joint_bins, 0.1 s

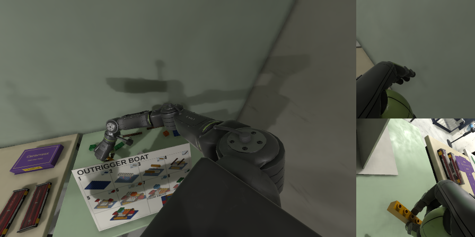R joints 63 22 -84 57 106 -50 -84, 559 -61 52, 22 2 -98, -15 99 -1, 3, tips 15 34 124, 16 59 125, 7 44 66, -10 41 58, -21 39 53. L joints 60 27 -10 109 47 -86 87, 575 164 556, 41 -84 -37, -89 -45 4, 96, tips 15 12 123, 21 -106 124, 4 -106 125, -13 -107 122, -28 -104 102. Torso joints 459. Base. Head -50 46. Camera 76 -61 689, 45 -53 -72, -76 -64 0

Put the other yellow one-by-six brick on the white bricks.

128 128 128 128 128 128 128 0 128 128 128 128 128 128 128 128 128 128 128 128 128 128 128 128 128 128 128 128 128 128 255 128 128 128 128 128 128 128 128 128 128 128 128 128 128 128 128 128 128 128 128 128
